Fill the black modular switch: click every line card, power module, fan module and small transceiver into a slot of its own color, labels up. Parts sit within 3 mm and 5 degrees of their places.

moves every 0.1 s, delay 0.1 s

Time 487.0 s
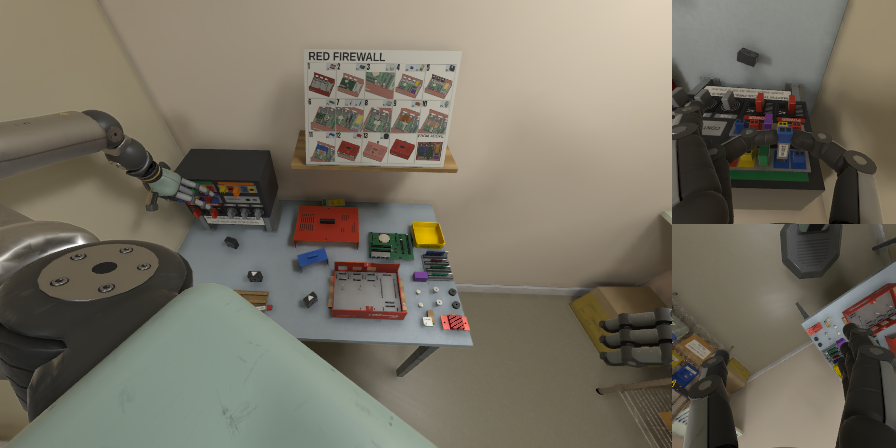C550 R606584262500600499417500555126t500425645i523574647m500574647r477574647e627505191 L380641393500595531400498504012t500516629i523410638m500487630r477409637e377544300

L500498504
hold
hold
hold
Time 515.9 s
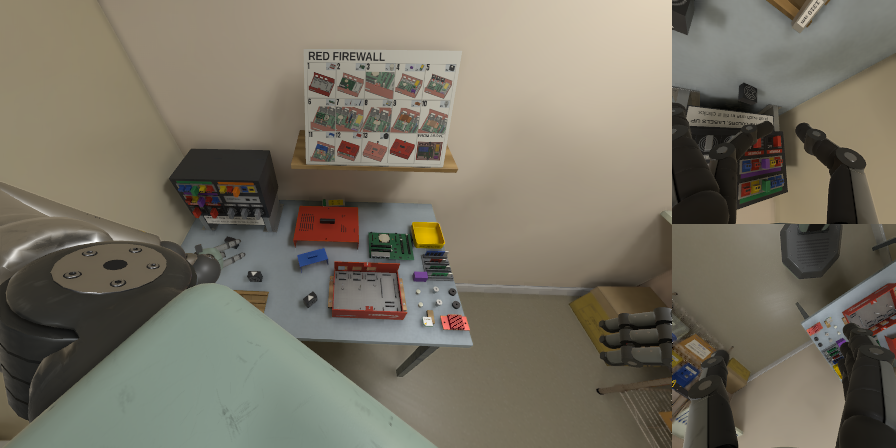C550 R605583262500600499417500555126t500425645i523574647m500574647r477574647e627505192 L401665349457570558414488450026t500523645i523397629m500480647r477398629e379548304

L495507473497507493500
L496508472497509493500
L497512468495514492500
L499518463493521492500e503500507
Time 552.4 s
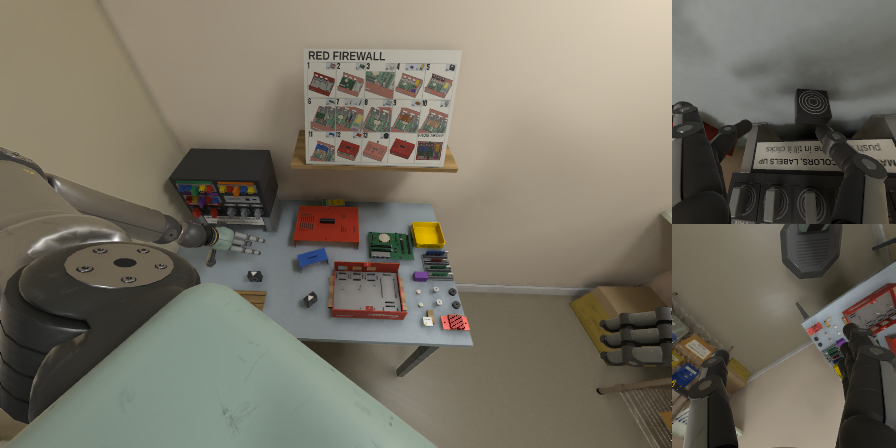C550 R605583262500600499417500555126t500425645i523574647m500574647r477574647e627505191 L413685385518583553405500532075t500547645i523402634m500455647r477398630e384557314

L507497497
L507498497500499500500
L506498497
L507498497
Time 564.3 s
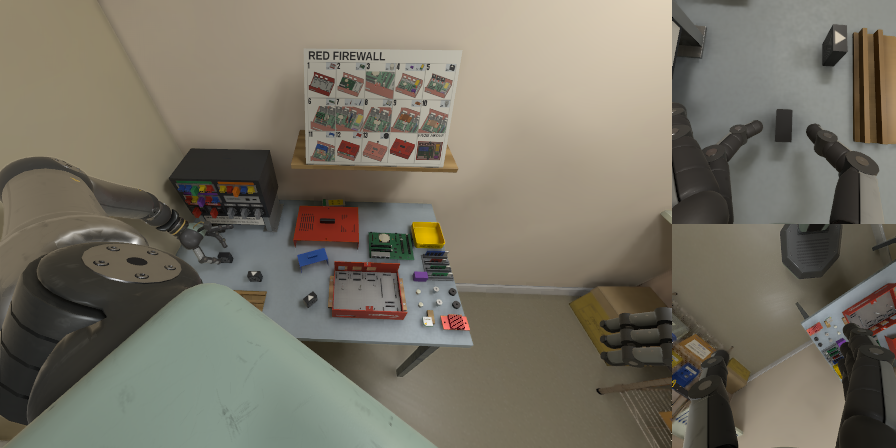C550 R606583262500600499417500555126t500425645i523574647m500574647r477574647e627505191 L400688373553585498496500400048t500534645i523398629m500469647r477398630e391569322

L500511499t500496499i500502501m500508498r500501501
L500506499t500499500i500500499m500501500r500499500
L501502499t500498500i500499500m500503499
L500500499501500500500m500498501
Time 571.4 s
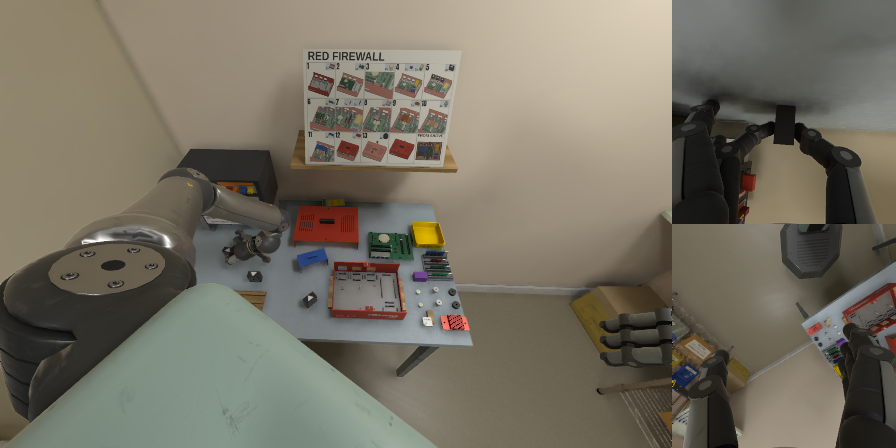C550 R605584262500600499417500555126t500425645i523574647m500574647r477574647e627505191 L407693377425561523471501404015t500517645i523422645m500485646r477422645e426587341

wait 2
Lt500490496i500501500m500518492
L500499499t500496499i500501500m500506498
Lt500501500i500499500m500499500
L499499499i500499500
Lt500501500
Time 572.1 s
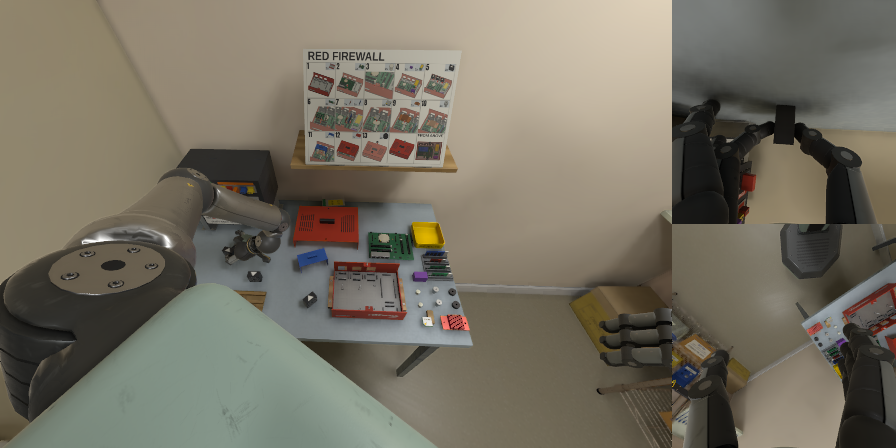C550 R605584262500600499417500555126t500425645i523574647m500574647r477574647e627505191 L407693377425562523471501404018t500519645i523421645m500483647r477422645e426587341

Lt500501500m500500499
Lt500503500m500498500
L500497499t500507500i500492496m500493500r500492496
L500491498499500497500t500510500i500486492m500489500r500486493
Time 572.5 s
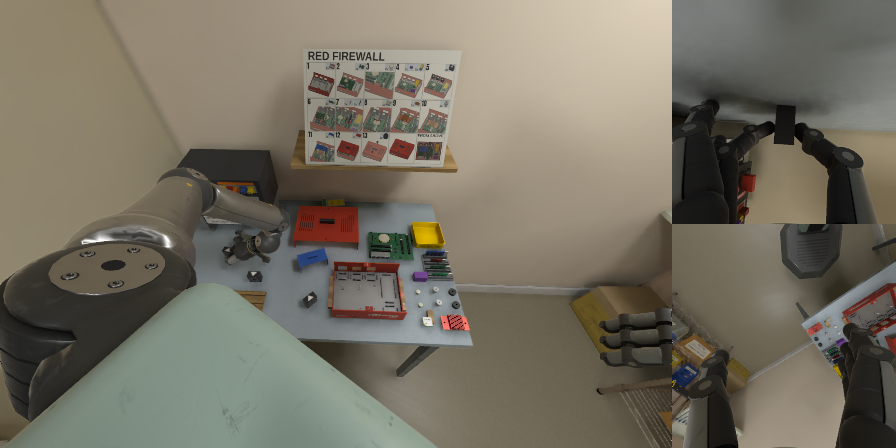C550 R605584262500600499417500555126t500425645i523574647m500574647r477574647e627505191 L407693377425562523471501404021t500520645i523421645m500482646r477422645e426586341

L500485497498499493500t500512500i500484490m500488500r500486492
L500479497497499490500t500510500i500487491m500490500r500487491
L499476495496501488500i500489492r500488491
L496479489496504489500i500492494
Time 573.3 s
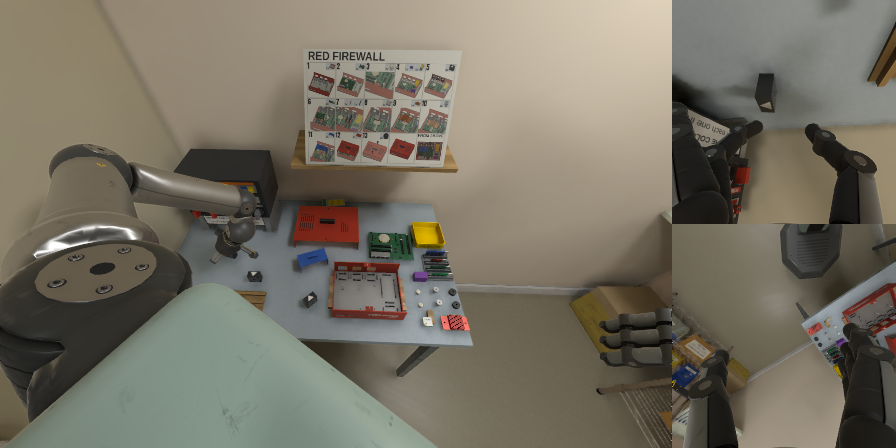C550 R605584262500600499417500555126t500425645i523574647m500574647r477574647e627505191 L405679370445580525459500409049t500534645i523398630m500468647r477397629e400567331

L496467496502521498500
L498460504505526501500
L499455509506529503500
L498453511506530503500
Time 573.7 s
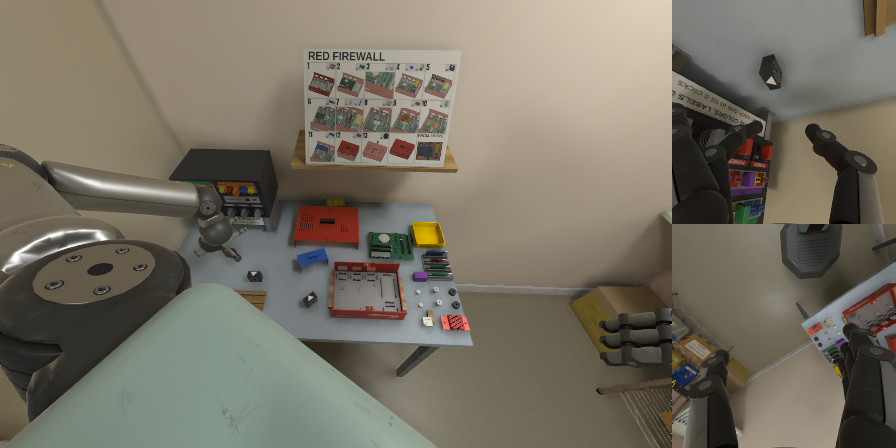C550 R605584262500600499417500555126t500425645i523574647m500574647r477574647e627505191 L404661371459578548427504432049t500534645i523398629m500467647r477397629e381552309

L497452512507530503500
L497450513508530504500
L498450514508530504500
L498454513507529503500
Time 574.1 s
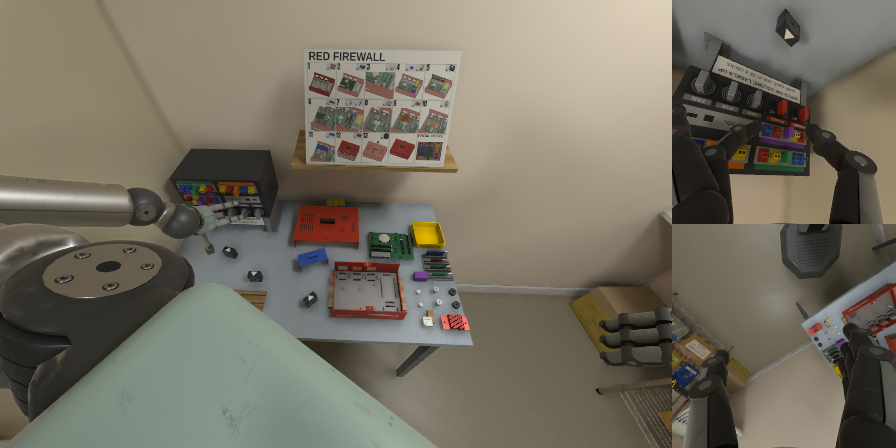C550 R606583262500600499417500555126t500425645i523574647m500574647r477574647e627505192 L403643376477571566407504464049t500534645i523398629m500467647r477397629e375540291

L498459512507527503500
L498470508505520503500
L498479505504513502500
L499488503502508500500
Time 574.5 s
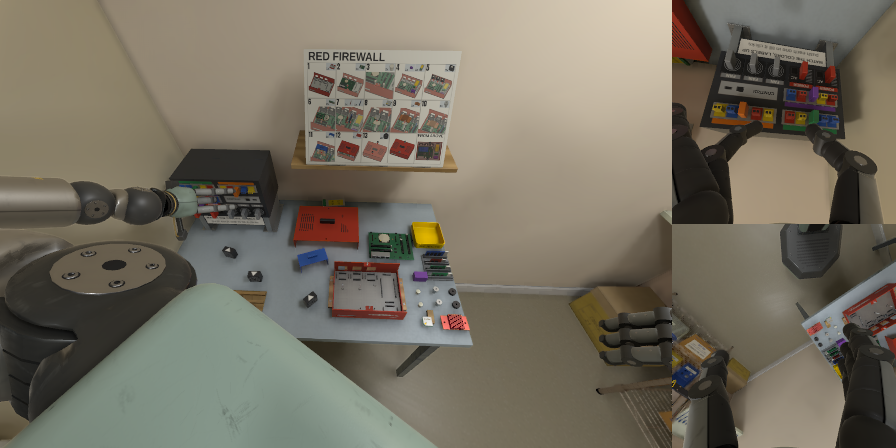C550 R606584262500600499417500555126t500425645i523574647m500574647r477574647e627505192 L403627381499565576400500498050t500535645i523398629m500467647r477397629e374529276

L499493501501504500500
L500496500501502500500
hold
hold
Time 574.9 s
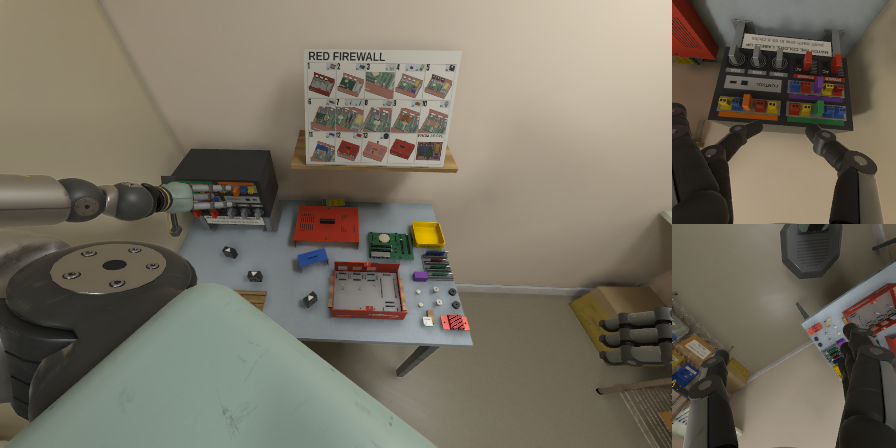C550 R606584262500600499417500555126t500425645i523574647m500574647r477574647e627505192 L402625382503564577400500504050t500535645i523398629m500467647r477397629e374528274

hold
hold
hold
hold
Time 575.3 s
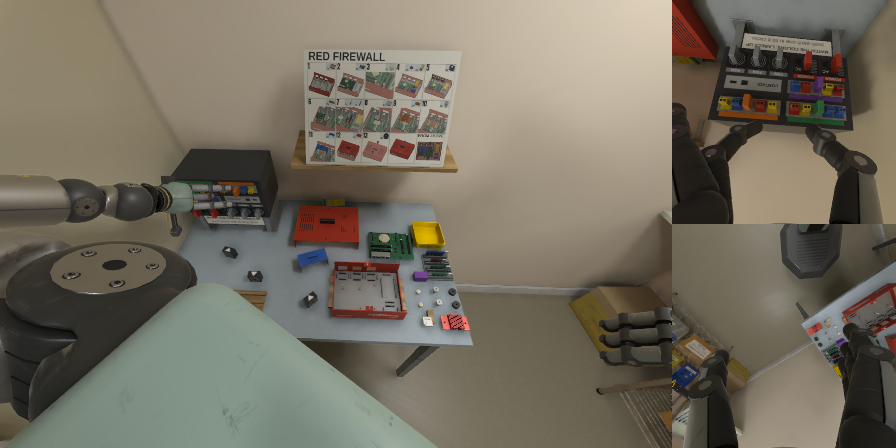C550 R606584262500600499417500555126t500425645i523574647m500574647r477574647e627505192 L402625382503564577400500504050t500535645i523398629m500467647r477397629e374528274

hold
hold
hold
hold
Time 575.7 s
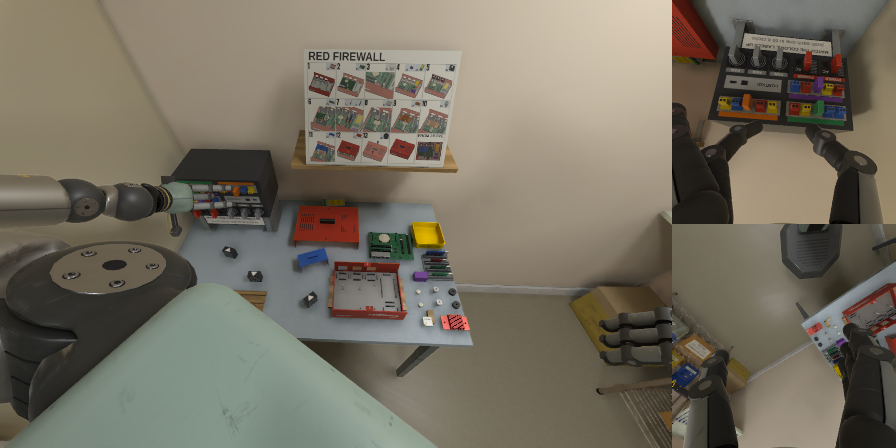C550 R606584262500600499417500555126t500425645i523574647m500574647r477574647e627505192 L402625382503564577400500504050t500535645i523398629m500467647r477397629e374528274

done
